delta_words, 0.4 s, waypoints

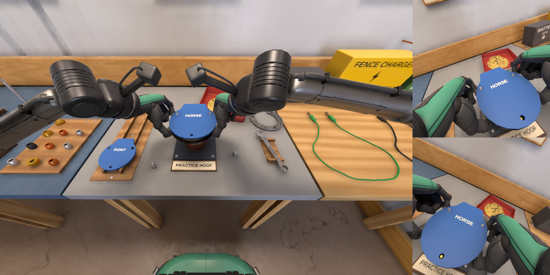R 22 271 297, -28 96 2, 1 -2 100, 20, tips 17 23 106, 17 71 107, 6 43 75, -10 40 67, -21 39 60. L -94 270 297, 39 92 2, -1 3 -100, 20, tips 18 -23 106, 17 -71 108, 6 -44 74, -10 -41 66, -22 -39 60. Base. Head 0 34. Camera 372, 0 73 68, 100 0 0

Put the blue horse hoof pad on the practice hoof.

R right 16 down 6 away 1 tipaway 0 open 1t499499502i500500500m500500500r500500500l500500500 L left 16 down 5 tipaway 0 open 1t498501501i500499500m500500500r500500500l500500500 B500500500
